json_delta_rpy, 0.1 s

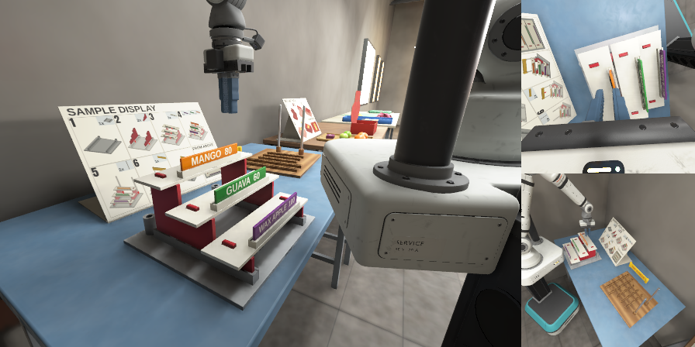R 204 422 1067, 0 0 -100, -60 -80 0, 14. Base. Camera -343 305 1100, 94 8 -32, 8 -100 1

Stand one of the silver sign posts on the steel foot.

{"base": {"forward": 13.7, "left": 0.5, "turn_left": 0.4}}
